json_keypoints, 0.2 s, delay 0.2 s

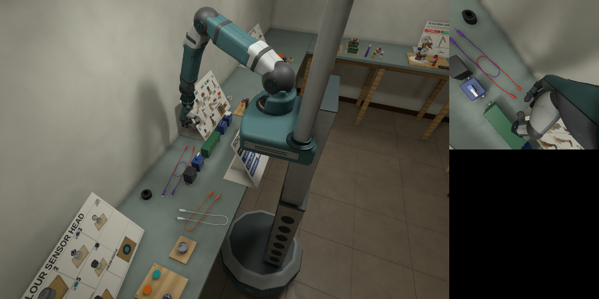R 493 -136 193, -53 -10 -84, 84 9 -54, 15, tips 17 26 106, 17 68 107, 6 44 74. Base. Camera -31 797 1043, 25 -67 -70, -94 -34 0
{"arm": {"points": [556.7, -124.6, 294.3, 478.4, -137.8, 202.7, 507.4, -134.8, 184.0], "thumb": [17.1, 26.1, 106.4], "index": [17.2, 67.6, 107.5], "middle": [6.2, 43.7, 74.4]}, "base": [0.0, 0.0, 0.000]}

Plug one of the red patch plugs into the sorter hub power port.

{"arm": {"points": [553.6, -125.0, 295.9, 475.7, -138.0, 203.9, 504.6, -135.1, 185.5], "thumb": [17.6, 26.2, 106.4], "index": [16.8, 67.6, 107.4], "middle": [6.2, 43.9, 74.5]}, "base": [29.1, 0.1, 0.008]}
